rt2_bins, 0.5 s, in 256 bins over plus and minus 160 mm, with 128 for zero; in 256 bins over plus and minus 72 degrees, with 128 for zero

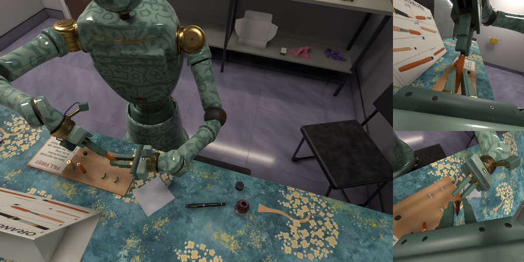R 568 -30 914, 4 58 -82, 49 70 52, 20. L 570 5 864, -5 -99 -9, -100 5 -2, 13. Base. Camera 969 280 1563, -62 0 -79, -4 100 3

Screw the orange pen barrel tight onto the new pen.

0 128 128 128 113 91 189 247 128 128 128 128 128 128 254 128 128 128
